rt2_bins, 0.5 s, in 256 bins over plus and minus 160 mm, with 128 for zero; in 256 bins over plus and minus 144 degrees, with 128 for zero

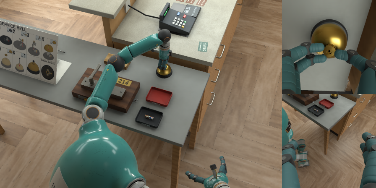R 344 -323 271, 28 78 -56, 96 -26 11, 126, tips 0 -75 146, 12 74 147, -12 74 147. L 642 385 57, 1 -1 -100, 82 58 0, 15, tips 0 19 129, 12 -16 131, -12 -12 130. Base. Camera -147 -720 1520, 30 54 -79, 84 -54 -5

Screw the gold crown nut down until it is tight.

0 128 128 128 128 128 128 0 128 128 128 128 128 128 128 128 128 126 128 128 128 128 75 253 128 128 128 128 128 128 128 128 128 128 128 128
